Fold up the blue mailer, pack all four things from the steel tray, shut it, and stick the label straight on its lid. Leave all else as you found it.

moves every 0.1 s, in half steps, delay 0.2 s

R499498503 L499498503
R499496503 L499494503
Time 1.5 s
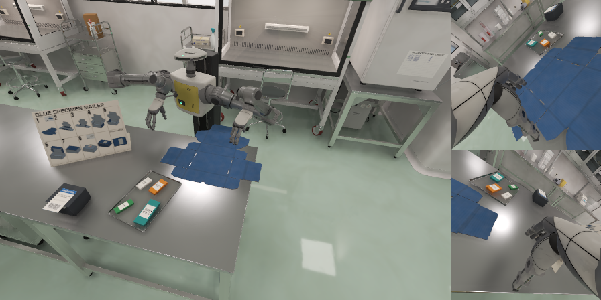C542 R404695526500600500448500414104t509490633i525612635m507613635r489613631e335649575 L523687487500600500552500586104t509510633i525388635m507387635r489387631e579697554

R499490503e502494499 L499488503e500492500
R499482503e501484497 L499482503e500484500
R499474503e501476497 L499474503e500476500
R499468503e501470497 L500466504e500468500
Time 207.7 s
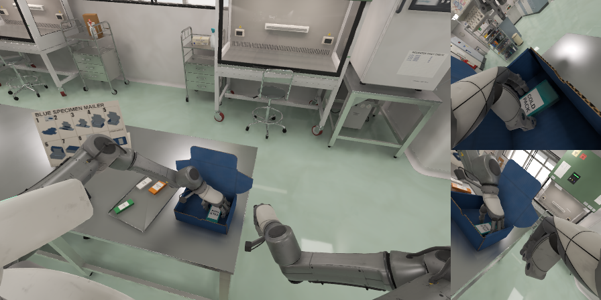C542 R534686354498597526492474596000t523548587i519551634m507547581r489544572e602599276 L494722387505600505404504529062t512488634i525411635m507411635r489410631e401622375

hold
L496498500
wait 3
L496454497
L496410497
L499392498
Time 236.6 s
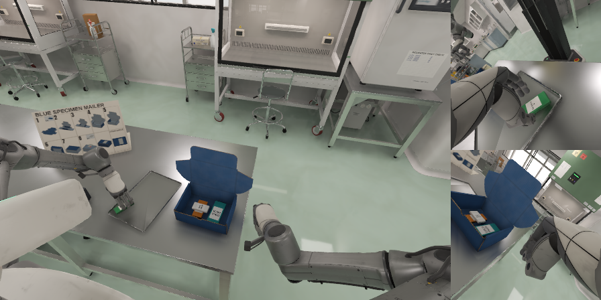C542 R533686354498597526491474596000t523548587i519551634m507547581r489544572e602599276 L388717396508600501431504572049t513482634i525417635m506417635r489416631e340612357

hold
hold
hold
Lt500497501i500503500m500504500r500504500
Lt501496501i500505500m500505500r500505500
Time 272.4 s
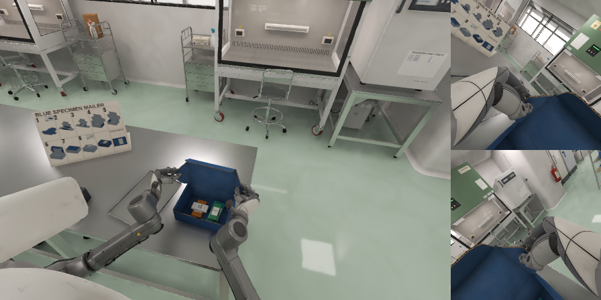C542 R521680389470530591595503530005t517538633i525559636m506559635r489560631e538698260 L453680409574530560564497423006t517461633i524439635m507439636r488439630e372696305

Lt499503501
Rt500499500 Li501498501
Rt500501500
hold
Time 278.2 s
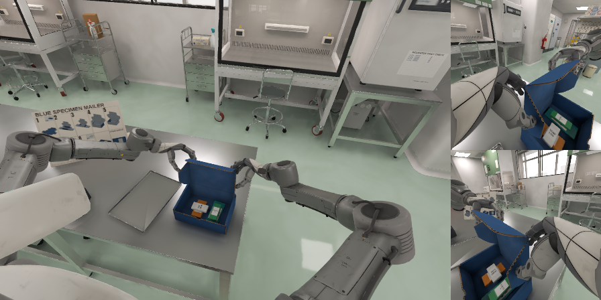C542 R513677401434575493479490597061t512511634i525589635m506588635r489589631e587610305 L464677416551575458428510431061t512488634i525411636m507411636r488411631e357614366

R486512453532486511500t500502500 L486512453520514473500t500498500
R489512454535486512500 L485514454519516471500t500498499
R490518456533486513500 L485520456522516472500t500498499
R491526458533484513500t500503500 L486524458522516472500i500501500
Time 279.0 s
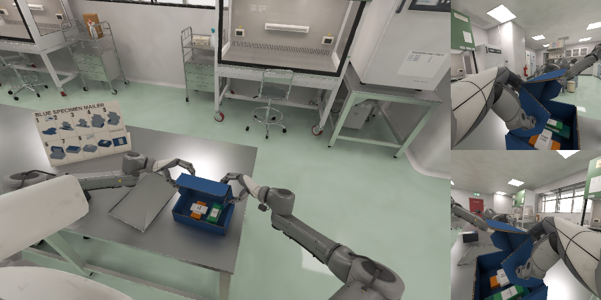C542 R506684386424565509464447577060t512513634i525590635m506588635r489589631e588644288 L462684399568565465427553457060t512487633i525410636m507411636r488411631e348642353

R493538477524472508500i499497500 L493538477515528480500i499503500
R492538479519472507500 L496538478514528482500
R497522488511480504500 L498522487508520489500
L499508494t500499501
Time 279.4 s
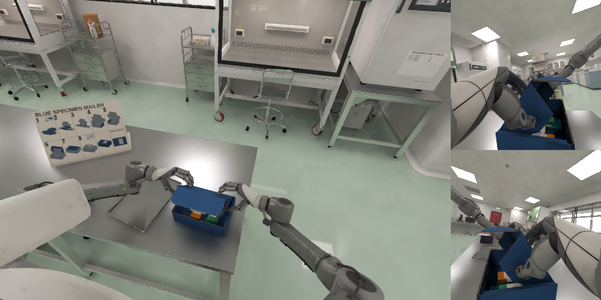C542 R504692380419558505454432557059t512513634i525589635m506588635r489589631e582657287 L460692394570558459430568478059t513487634i525411636m507411636r488411631e353654351

Rt500501499
R498498496
Li501501499
Ri501499500
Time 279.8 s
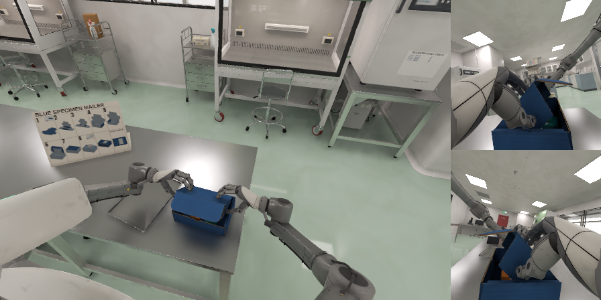C542 R503694379418557502452429552059t512513634i524588635m506588635r489589631e580658289 L460694393569557456431571484059t512487634i524411636m507411636r488411631e357656352

R501498497502502499500 L501498497501498502500
R507490497499506494500t500502501 L499494494509490509500
R515482495494510487500 L497490490518482518500
R516476492493512486500t500503501 L495486489520480524500
R517476494495512485500i500501500 L497488488520478524500t500499499i500502501
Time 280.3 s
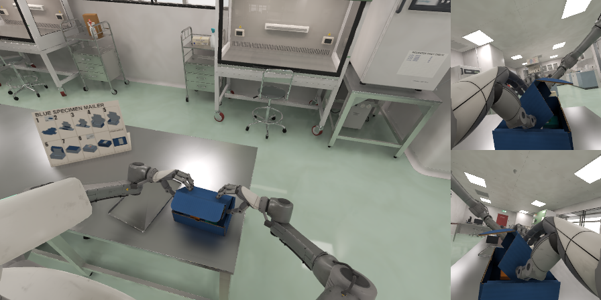C542 R504693380419559503451431553060t512512633i525588636m506588635r489589631e581657288 L460694393569561460430569484059t512487634i525411635m507411636r488411631e355655351

R520476495494512483500t500500499 L497488490522478523500t500499499i500503501
R520476495492512484500t500499500 L497490490522478523500
R520476495493512486500t500498500 L497490490520478524500t500501500
R518478496493512486500 L497490490519478522500i499503500
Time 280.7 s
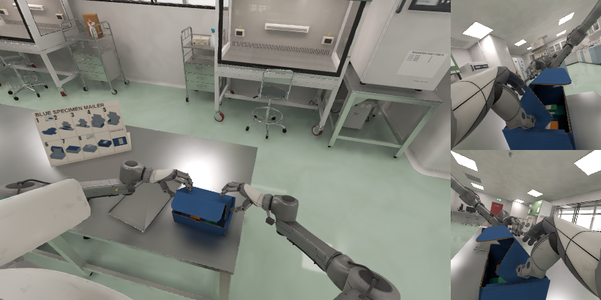C542 R508689379428569507449440561057t513515634i525588636m506588635r489589631e588649284 L459692392561577481421558481059t513486634i525411635m507411636r488411631e343647348

R518478496492512484500 L497490490520478524500
R515478495492512484500t500499500i500502500m500502500r500501500 L497490490519480522500
R505480493490516485500t500498500r500502500 L498492492514486515500
R491484491486522485500 L499494494509492509500
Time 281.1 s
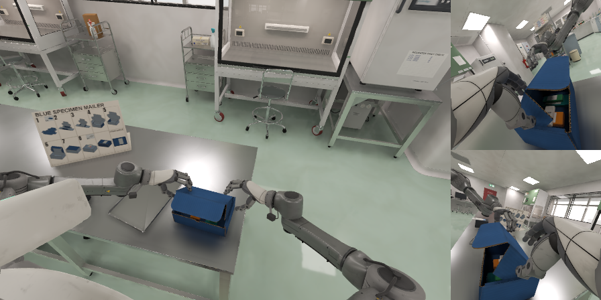C542 R513685378437577509448450569059t512513634i525588635m506588635r489589631e594638282 L458690391548588503415547475060t512487634i525411636m507411636r488411631e338635349

R482486491483526484500t499496500i500503500m500503500r500503500
R480486490483528484500t500498500i500501500m500502500r500501500
R477486489483528484500t499496500i500504500m500504500r500504500
R477486489481528485500t500499500i500502500m500502500r500502500
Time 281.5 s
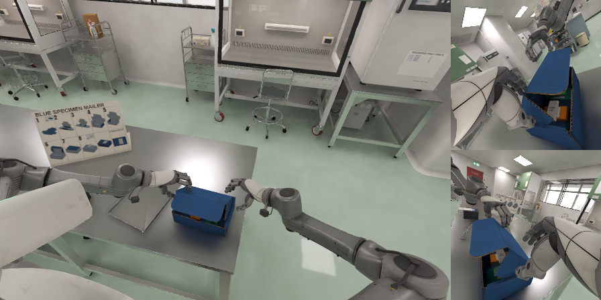C542 R512682377448585510455463582064t512511634i525591636m506591635r489591631e597624284 L458690391540591513414542472059t512487634i524412636m507411636r488411631e338627352

R478486491481528485500t499496500i500505500m500505500r500505500 Li501502500
R478486491481528483500t500498500i500502500m500502500r500502500
R478488491481528483500t499495500i500504500m500504500r500505500
R480488490482528482500t500498500i500502500m500502500r500502500
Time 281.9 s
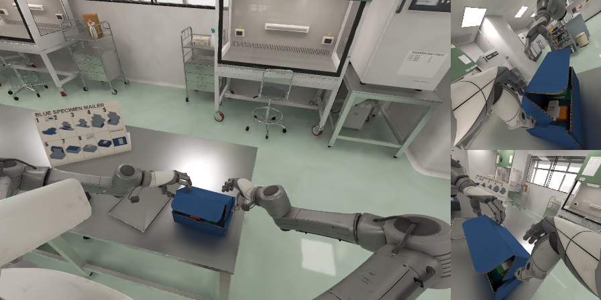C542 R508680375459591508472479594071t512508634i525595636m506595635r489595631e594601295 L458690391540591513414542472059t512487634i525412636m507411636r488411631e338627352

R477488489482528482500t499495500i500505500m500505500r500505500
R478488491481528483500t500497500i500503500m500503500r500502500e426424558
R478490491480528481500t499495500i500505500m500505500r500505500e431442551
R473492491481526483500t500498500i500503500m500503500r500503500e436462546
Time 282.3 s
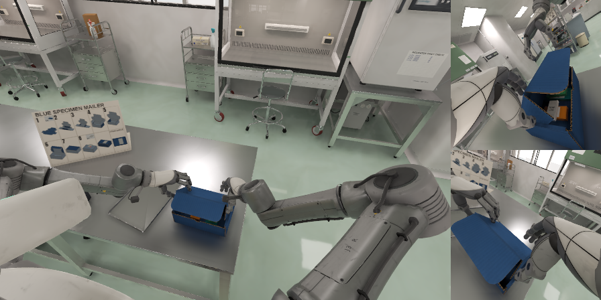C542 R504678373471596503492495600079t511503634i525599636m506599635r489600631e582581307 L458690391540591513414542472059t512487634i525412636m507411636r488411631e338627352

R456496497484520485500t500497500i500503500m500503500r500504500e429472552 Li500501499
R436500506490512489500t500500499i500499500m500499500r500498500e418480560
R416504518t500501500i500499500m500499500e412494562
R406510521499498498500t500512501i499493501m500496500r500494500e415508559
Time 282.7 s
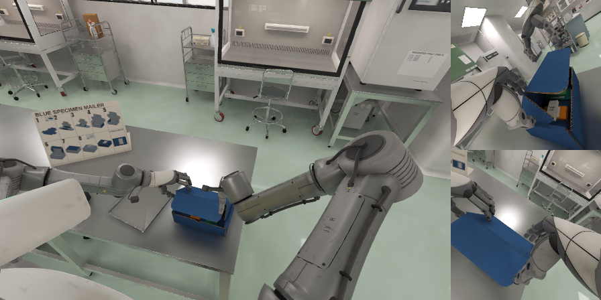C542 R499676372482598494512508599089t510499634i525604636m506604635r489604631e568571317 L458690391540591513414542472059t512487634i525412635m507411636r488411631e338627352

R419516517496494500500t500502500i500499500m500498500r500499500
R443518510492492502500t500502500i500497500m500495500r500497500 L501496502i499502501
R466512503493494503500t500500499i500499499m500495500r500495500 L498484523
R482508500496496502500i500497500m500495500 L494474547500502500500t500498501i500501501m500502500r500502500
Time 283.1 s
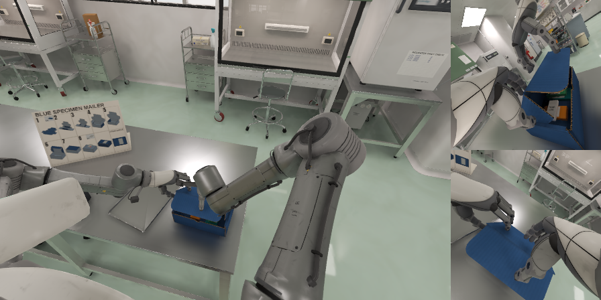C542 R481679376485598490513512599079t511505635i525599636m506601635r489600631e551571329 L458690391540591513414542472059t512487634i525411635m507411636r488411631e338627353

R491504500t501503500i500497500m501500500 L504482558502510499500t501495500i501500500m500505500r500505500
Rt500504500i500498500m500499500r500498500 L518496560501522497500t501490499i500505499m500503499r500506500
Rt500507500i500497500m500498500r500497500 L530510559500530496500t500500499i500501500m500501500r500501500
Rt500507500i500496500m500497500 L539516554501534493500t500499500i500504500m500503500r500502500
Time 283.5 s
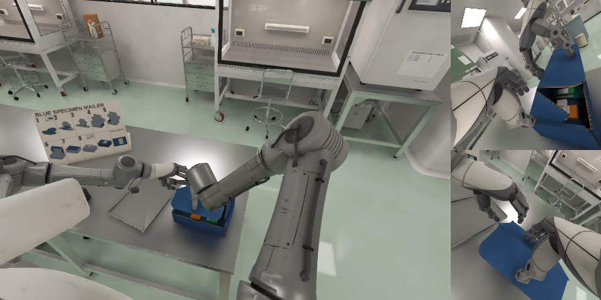C542 R476681377484598486509515598075t511506634i525597636m506597635r489595631e546572331 L457686400541590512413543475056t513485634i525412636m507413636r488413631e340626354

Rt500506500i500496500m500496500r500497500 L544520550501536493500t500498500i500506500m500507500r500505500
Rt500505500i500495500m500495500r500496500 L547522546501534493500t501492501i500509500m500510500r500509500
Rt500505500i500495500m500495500r500496500 L550526536502530495500t502490501i500510500m500510500r500510500
Rt500504500m500495500 L554536520503524496500t502490500i500510500m500510500r500510500
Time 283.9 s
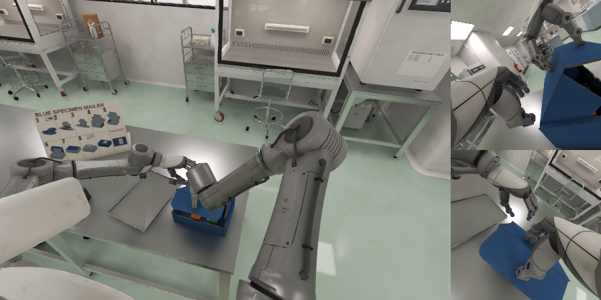C542 R476681377484598486509515598067t512512634i525595636m506596635r489592631e546572331 L465690412547588500412547498047t513481634i525418635m507418635r488418632e356635361

Rt500504500i500496500m500495500r500497500 L563546496502512499500t502490500i500511500m500510500r500507500
Rt500503500 L565556478t501496500i500505500m500505500r500506500
Rt500501500i500498500m500497500 L546562476t500497500i500504500m500504500r500505500
Rt499499500 L524558482t500498499i500502499m500501499
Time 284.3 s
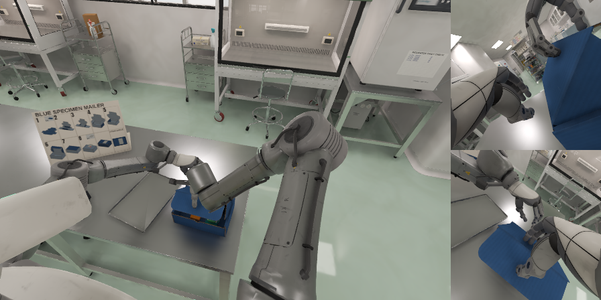C542 R476681377484598486509515598060t513515634i525591636m506592635r489588631e546572331 L477698417550586492415551514021t515469634i525431636m507431635r488430632e377643366

Rt499498500i500501500m500499500 L510534489t501489497i499507498m500504499
Rt499497500 Lt500500501i500501500m500501500
L501498497t499501500m500499500
Rt499498500i500501500 Lt500493498i500504499m500502499
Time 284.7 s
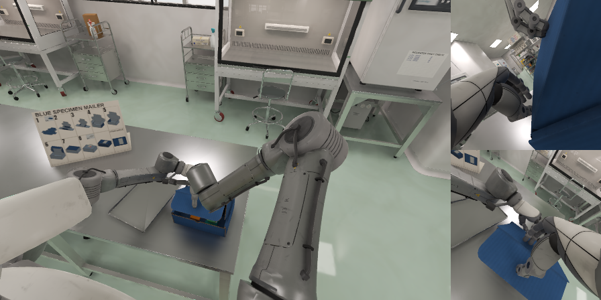C542 R476681377484598486509515598058t513516634i525590636m506591635r489586631e546572331 L484710413549587492415550514011t516463633i525436635m507435635r488435632e384651364

Lt500500501i500499500m500500501
R502500495501500502500t500499500i500501500 L500498496t500502501
R503502492513496498500t500498500m501500500r500501500 L497498488500498500500
R504502489527492496500i500499500m500499500r500503500 L493498481500496500500
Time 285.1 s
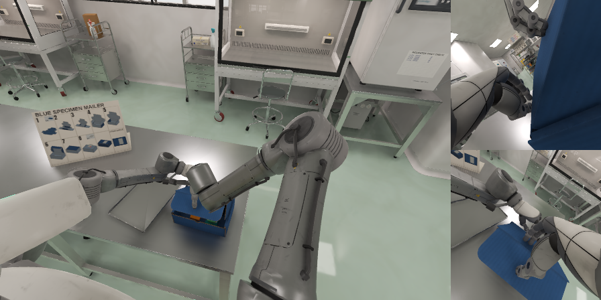C542 R476681377484598486509515598061t512513634i525591636m506591635r489586631e546572331 L484710413549587492414550514005t517459633i525439634m507437635r488435632e384651364

R503502492528494498500i500499500r500504500e519540502 L494496483
R501506493523496498500
R500508496523498498500i500499500
R501506497521498499500t500502500m500498500r500499500
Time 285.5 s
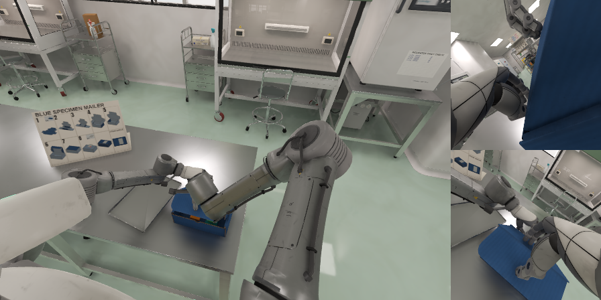C542 R476682376486599500506500600063t512512634i525591636m507590635r489589631e550578331 L483710411549587493414550512012t516463634i525436635m507436636r488435632e380651363

R501506497521498499500t500504500i500498500m500499500
R501508497521498497500t501510499i500495499m500497499r500498500 L501498497
R501508497521498497500t501520497i499490499m500495499
R500506500521496499500t501522497i499489499m500493499r500498500
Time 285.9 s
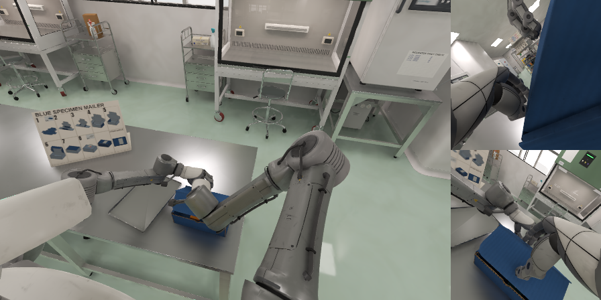C542 R476683377488598516504485599061t512512634i525589636m506589635r489590631e552586332 L483710411549587493414550512012t516463634i525436635m507436636r488435632e380651363

R500506500521496499500t500510499i500494500m500497500r500494500e512546501
R502508499521496497500t499501500m500498500r500495500e519556498
R504508498521496497500t499497500i500501500m500501500r500501500
R504506500520496499500t499496500i500503500m500503500r500505500
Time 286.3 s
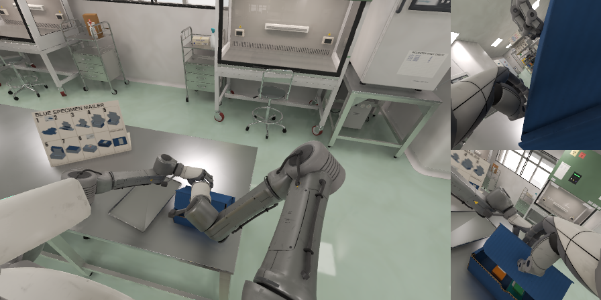C542 R476684377489595530501470595040t515527633i524583635m506583634r489586631e553594333 L483710411549587493414550512012t516463634i525436635m507436636r488435632e380651363

R503504501513496500500m500502500r500504500
Ri500501500r500501500
R502500499502500499500i500499500m500499500r500499500
Rr500498500
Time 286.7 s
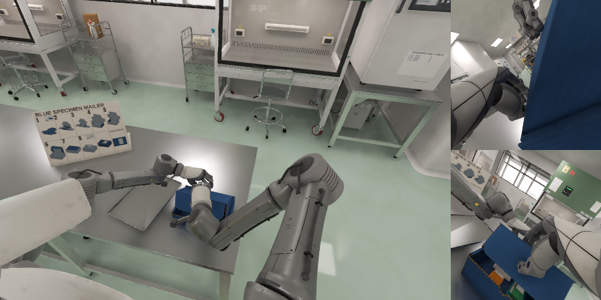C542 R477685378489591541498459591047t514522633i524585635m506585635r489588631e555601332 L483710411549587493414550512012t516464634i525436635m507436636r488435632e380651363

Rm500499500r500498500
hold
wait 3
R500514496515496499500t500502500i500499500m500499500r500499500e509546496 Le507500501
R500528491530494497500t499497501m500499501r500498500e515584490
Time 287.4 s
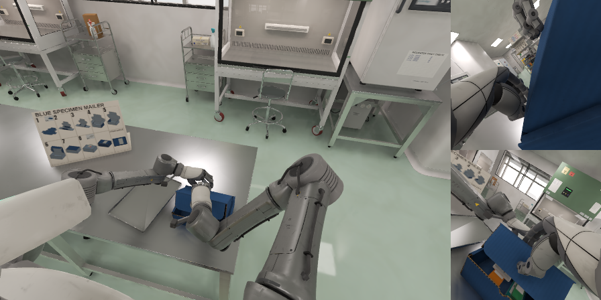C542 R477685378490591541498458591046t514522633i524584635m506584634r489586632e555602332 L483710411549587493414550512012t516464634i525436635m507436636r488435632e380651363

R501534488532492498500t499497501e510588489 L503498496
R500534487532492498500i500501500r500498500e510586484
R499534485529492500500i500498501e509588478
R499534485524494499500e510580475
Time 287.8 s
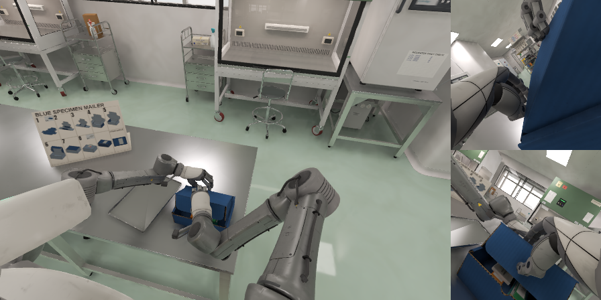C542 R476689377489583555494445583048t513519634i524584635m506583635r489584632e557615331 L483710411549587493414550512012t516464634i525436635m507436636r488435632e380651363

R499522489515496499500t500503500i500498500m500499500r500497500e507548483 Lt500499501
Rt501508499i500496499m500498499r500495500e503520492
Rt501508499
Rt500507499m500498499
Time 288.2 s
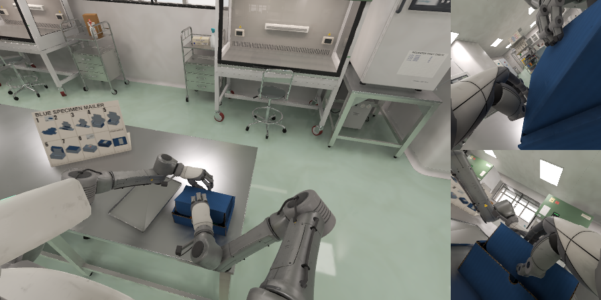C542 R476695375487573567490432572050t513518634i525585636m506583635r489583632e559630327 L483710411549587493414550512012t516464635i525436635m507436636r488435632e381651363

Rt500506500m500498500 Lt500499499
R499498498498500501500t500506499
R498496496488502499500t500506499
R497496495479504497500t500505500
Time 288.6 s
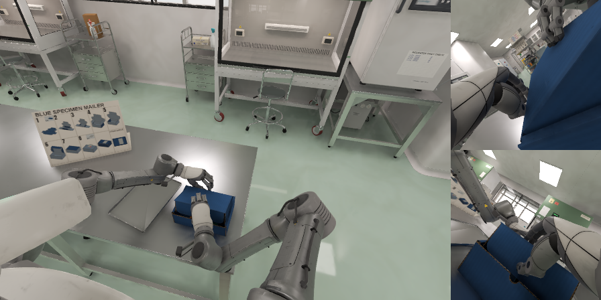C542 R476695375487573567490431572047t514520634i525585635m506582635r489578632e559630326 L483710411549587493414550512011t516463635i525436635m507436636r488435632e381651363

R498496492474506497500t499502500i500497500m500499500
R498496492474506497500t500501500i500498500e500468509 Lt500501500
R498494492475506499500t500501500i500499500m500499500e496466511
R497496490476506501500t500500499i500499500m500499500e497472508
